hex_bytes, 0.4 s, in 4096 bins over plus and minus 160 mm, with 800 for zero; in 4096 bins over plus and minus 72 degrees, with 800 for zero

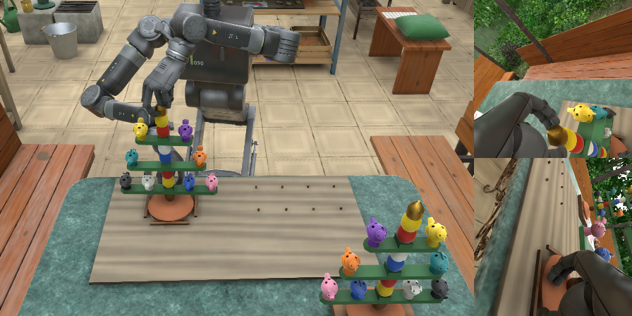R -210 953 1052, -22 86 -46, 89 -2 -46, 40, tips 14 19 124, 23 74 125, 6 74 125, -10 40 66, -21 39 60. L -191 616 977, 1 100 0, 68 -1 73, 31, tips 15 -24 125, 23 -70 125, 7 -70 125, -9 -40 59, -21 -40 54. Base. Camera 999, 1 63 78, 100 -2 0

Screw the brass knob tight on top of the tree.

8027FE7FB80080080084180080080080080080080080080080080080080080080080A7FF8007FC80333AA947FE7E67FF80080D8007F88108017FB80083C7FD807834800800800
